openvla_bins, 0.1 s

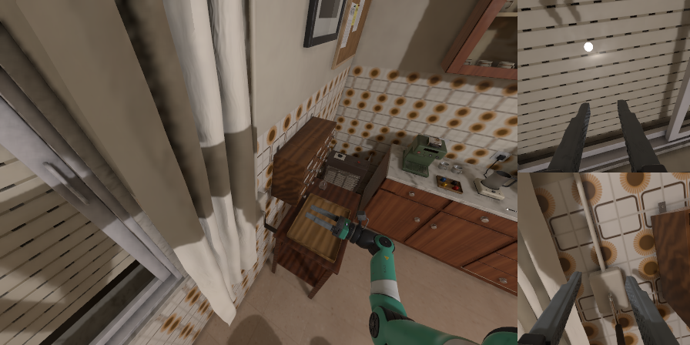R 207 153 679, -82 -39 42, 54 -26 80, 58. L -472 273 0, -88 -47 6, -38 62 -69, 36. Base. Head -55 42. Camera 1842, 0 -74 -67

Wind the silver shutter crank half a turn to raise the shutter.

128 129 129 128 128 128 183 128 129 129 128 128 128 114 128 128 128 128 128
